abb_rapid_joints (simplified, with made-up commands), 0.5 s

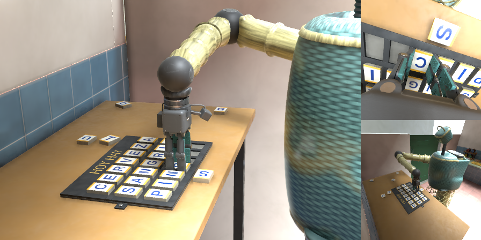R joints 99 9 86 123 97 83 -91, 425 184 24, 0 -1 -100, -41 91 -1, 39. Torso joints 545. Base. Camera -321 1038 508, 62 -72 -31, -76 -65 -3
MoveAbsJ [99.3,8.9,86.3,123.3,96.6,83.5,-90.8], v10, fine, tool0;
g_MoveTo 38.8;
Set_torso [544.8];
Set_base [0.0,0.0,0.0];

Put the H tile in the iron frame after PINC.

MoveAbsJ [99.9,9.0,86.9,123.2,97.4,83.8,-91.0], v20, fine, tool0;
g_MoveTo 53.8;
